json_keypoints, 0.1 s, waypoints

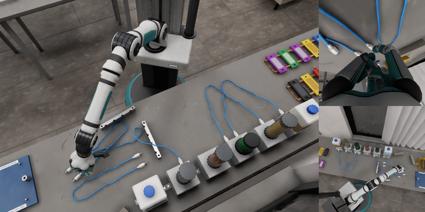R 847 -183 61, 43 -23 -87, 76 -42 49, 23, tips 0 25 107, 16 -5 147, -15 -19 79, 4 -8 125, -16 -5 146. Base. Camera 930 208 1097, -42 -9 -90, -21 98 0
{"arm": {"points": [795.5, -155.6, 165.7, 831.1, -174.0, 50.6, 863.5, -192.1, 71.4], "thumb": [0.0, 24.6, 107.0], "index": [15.6, -5.2, 146.7], "middle": [-15.4, -18.7, 78.7], "ring": [4.4, -7.9, 125.2], "little": [-15.6, -5.0, 146.4]}, "base": [0.0, 0.0, 0.000]}

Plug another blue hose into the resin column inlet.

{"arm": {"points": [803.5, -170.8, 164.2, 836.8, -188.3, 47.6, 874.5, -209.6, 72.2], "thumb": [0.0, 27.3, 100.7], "index": [15.5, -5.2, 146.8], "middle": [-12.8, -16.7, 93.2], "ring": [11.7, -16.1, 110.2], "little": [-15.1, -4.5, 146.9]}, "base": [0.4, 0.4, 0.001]}
